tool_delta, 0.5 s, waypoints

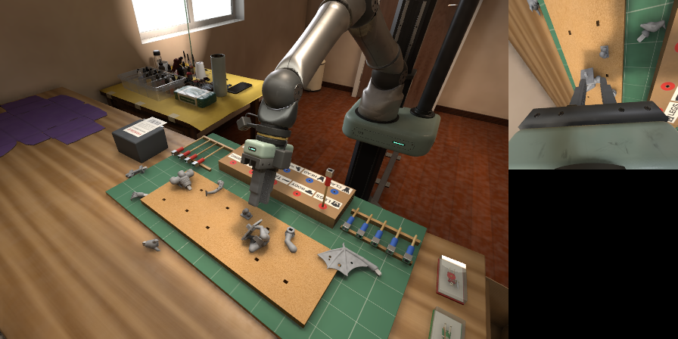R 12 391 405, -19 89 -42, 62 44 65, 26. Base. Camera 491, 0 61 79, 100 0 0

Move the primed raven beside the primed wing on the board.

R550553480500466559494 B500500500
